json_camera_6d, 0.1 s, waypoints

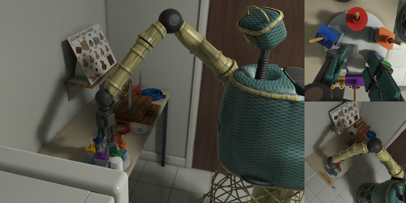R -233 187 1484, -3 88 47, 86 26 -44, 44. Camera 1005, 2 -89 -46
{"arm": {"position": [-0.233, 0.187, 1.484], "rotation": [0.512, -0.388, 0.766, 0.858, 0.260, -0.442], "gripper": 0.044}}

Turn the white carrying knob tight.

{"arm": {"position": [-0.233, 0.187, 1.484], "rotation": [-0.021, -0.464, 0.886, 0.999, 0.017, 0.032], "gripper": 0.044}}
